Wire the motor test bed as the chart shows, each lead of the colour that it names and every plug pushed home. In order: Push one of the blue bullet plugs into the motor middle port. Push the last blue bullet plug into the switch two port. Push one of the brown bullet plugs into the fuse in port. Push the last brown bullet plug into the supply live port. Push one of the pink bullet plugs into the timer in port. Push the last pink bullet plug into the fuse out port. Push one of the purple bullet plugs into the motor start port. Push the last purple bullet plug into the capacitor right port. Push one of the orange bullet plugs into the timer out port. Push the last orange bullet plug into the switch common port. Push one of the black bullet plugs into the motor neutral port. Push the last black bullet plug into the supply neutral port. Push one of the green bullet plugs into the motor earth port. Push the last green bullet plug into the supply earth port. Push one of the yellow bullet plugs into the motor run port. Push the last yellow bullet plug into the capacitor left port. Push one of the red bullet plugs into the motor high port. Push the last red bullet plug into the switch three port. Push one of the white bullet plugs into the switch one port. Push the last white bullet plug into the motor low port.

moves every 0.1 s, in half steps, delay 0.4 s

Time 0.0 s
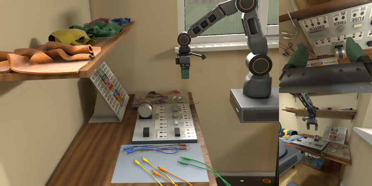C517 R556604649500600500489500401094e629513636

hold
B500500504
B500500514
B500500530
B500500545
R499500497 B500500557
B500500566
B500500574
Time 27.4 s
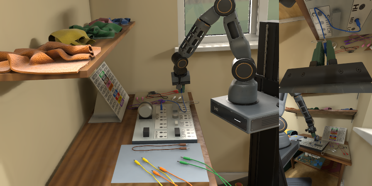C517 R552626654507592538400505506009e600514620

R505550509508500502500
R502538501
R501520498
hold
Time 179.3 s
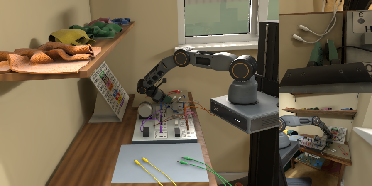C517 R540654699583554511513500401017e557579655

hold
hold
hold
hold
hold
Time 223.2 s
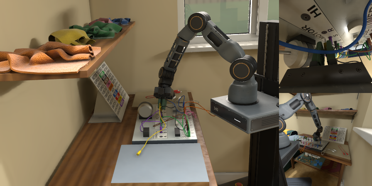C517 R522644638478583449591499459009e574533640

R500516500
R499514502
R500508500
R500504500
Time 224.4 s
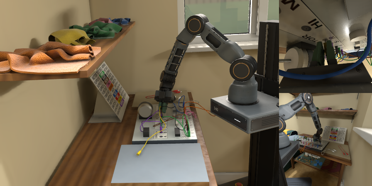C517 R522650639476583450591501458009e572536642

hold
hold
R500504500
R500500500501500498510
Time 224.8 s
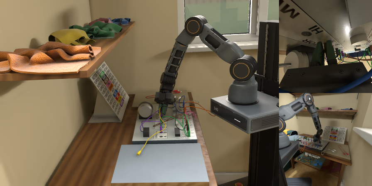C517 R522652639476583449591501458009e570538643

R500500500501500498508
hold
hold
R502496501
R505482512
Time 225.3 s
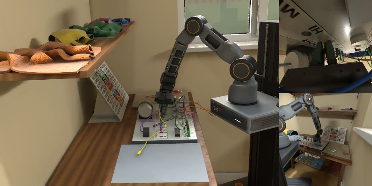C517 R522652639476583449591501458009e571538643

R509466522
R511448519497508492500
R511438505493518483500
R504444484486524478500
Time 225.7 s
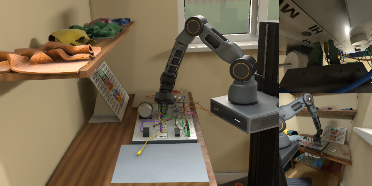C517 R522652639476583449591500458017e571538643

R495460469485526477500
R489468459486528475500
R489472454486528475500
R490474453486528475500
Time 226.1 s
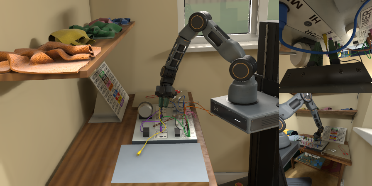C517 R524642642478583449588494453017e577532641

R488476452486528475516
R487476449486528475500
R485478448486528475500
R485480448486528473500
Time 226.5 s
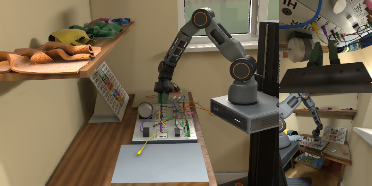C517 R523634634481581444574475438017e578528637

R485482448486528473500
R485484448486528475500
R485486448487528476500
R484486447487528476500
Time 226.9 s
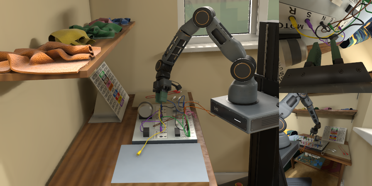C517 R520630624484578440554456429031e578527632

R482488446486526473500
R482492446486526473500
R484494447486526473500
R484494447486528475500
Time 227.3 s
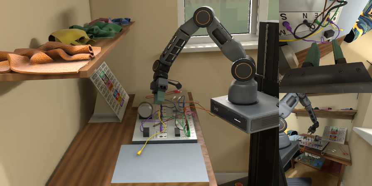C517 R517626613486575435529441425033e578526628

R484496447486528475500
R482498446488526474500
R482496446488526474500
R482496446488528474500
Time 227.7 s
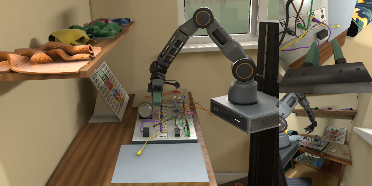C517 R513624602487571431503430428033e576527624

R483498449486528473500
R483500449486526473500
R481500448486526473500
R481498448488526474500
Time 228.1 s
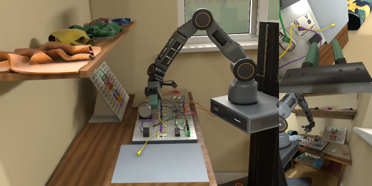C517 R509623590486567427476426437033e573528619

R480498450488528474500
R482500451486526473500
R483502449486526473500
R482502451489526472500
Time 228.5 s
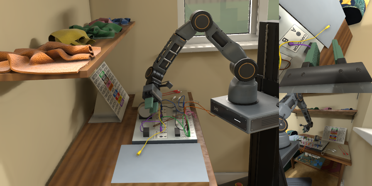C517 R505623580484563424450428451033e571530615

R483504454489528472500
R485508454486528473500
R484512456488526474500
R484514456488526474500
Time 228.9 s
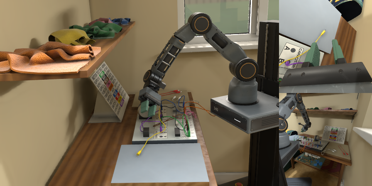C517 R501623569481559421429436469033e568532611

R484516456488526474500
R485522459489526472500
R484524461489526472500
R484528465489526472500
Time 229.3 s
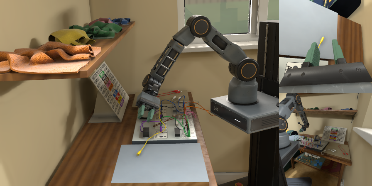C517 R498625559477556420414451490033e566535606

R485534468489526472500
R485542472489526472500
R486550478489526472500
R491560487492524476500
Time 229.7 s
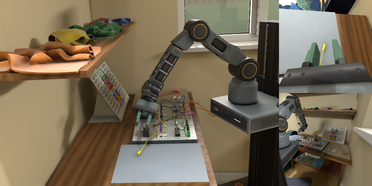C517 R494629550473554420406469510033e563539601

R492564494494520481500
R497554501496512489500
R499538506500504496500
R501520507
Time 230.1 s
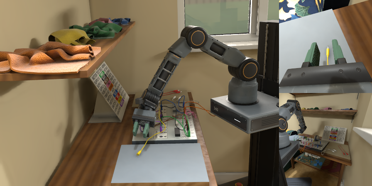C517 R491637544470554421405490530033e559546597

R501506503
hold
hold
R497512501500502500483
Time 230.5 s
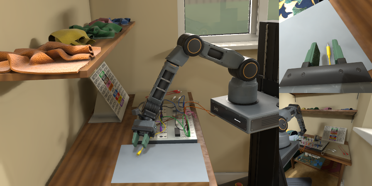C517 R490649544468554422408500539033e555554595

R496524500499504502500
R497526501
R500520500
R500516500
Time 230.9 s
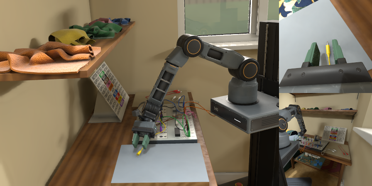C517 R490649544468555423408500539033e554554595

R500514500
hold
hold
R502508501503500499483
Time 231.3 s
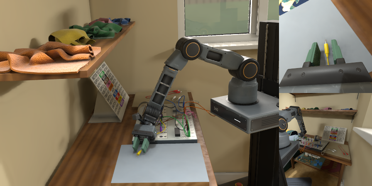C517 R489654544466554423408500540026e553558595

hold
hold
hold
hold
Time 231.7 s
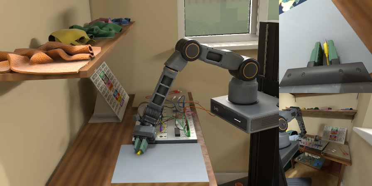C517 R489655544466553423408499540016e553558595

hold
R502488496501500498500
R503464495499500497500
R509426504500496500500
R517404520506490501500
R525398535515486501500
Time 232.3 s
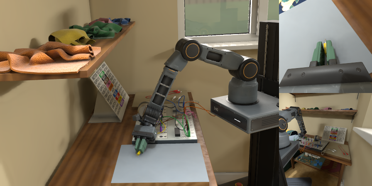C517 R489655544466554423408499540009e553558594

R531408540521484502500
R531430537529482501500
R527452531533480501500
R522470527536480500500
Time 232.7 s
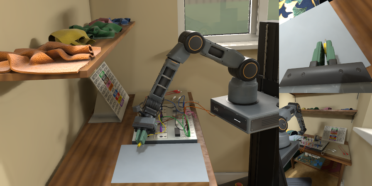C517 R491642546468555423407499538009e558548596

R523478525536482500500
R522484524538482501500
R521490521537482503500
R519494520537482503500
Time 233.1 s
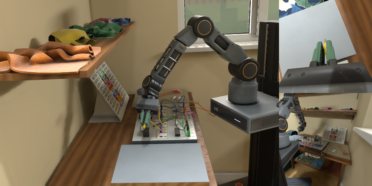C517 R498627553477569431403492525009e568534600

R520494519536484500500
R520494519538484501500
R520496519537484503500
R520498519537484503500
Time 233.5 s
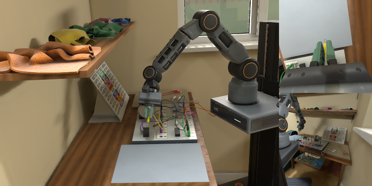C517 R502623558484584449401487509009e574528600

R520498519537484503500
R518500518537486503500
R518500518537486503500
R518502518537486503500
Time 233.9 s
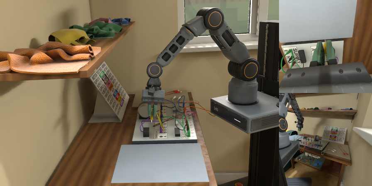C517 R507622562488595471401486494009e578526598

R518502518538486503500
R516506517538486503500
R516510517538486503500
R516518517538488503500
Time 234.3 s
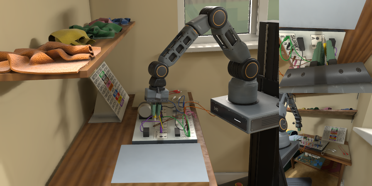C517 R511622565488599495403487480009e581525595

R516524517538488505500
R516534517538488505500
R514546516533488505500
R510564512525490503500
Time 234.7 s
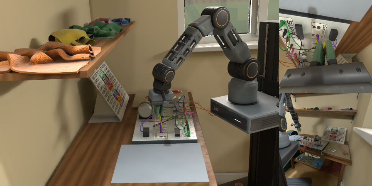C517 R514623569485597521406492468009e582526591

R504574504514494503500
R502562501
R500542500500500500500
R502520501
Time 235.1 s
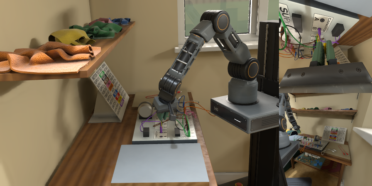C517 R517630573479587544409499459009e580530585

hold
hold
R500500500
R499502502
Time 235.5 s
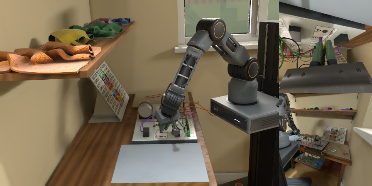C517 R518643573477584549410501457009e575537580

R496510503503500504500
R493518505504500506500
R494520504
R496516503
R499510502
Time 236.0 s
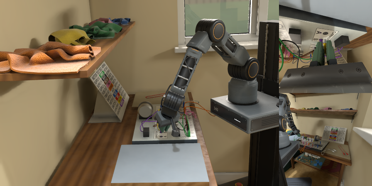C517 R518644573477584549410501457009e574537579

R500504500
hold
hold
R500500500
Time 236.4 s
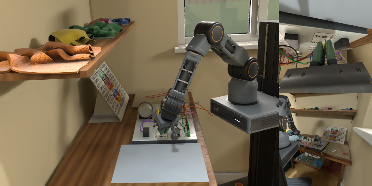C517 R517648574475583550410499457009e572540578

R500504500
R500508500
R500508500
R500508500
R500508500
R500508500
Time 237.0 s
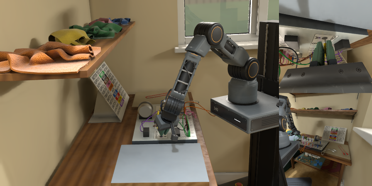C517 R517649574475583550410499457009e572540578

hold
hold
R500498500500500500500
hold
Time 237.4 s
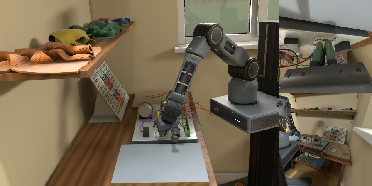C517 R517650574475583550410499457009e571541578

hold
hold
hold
hold
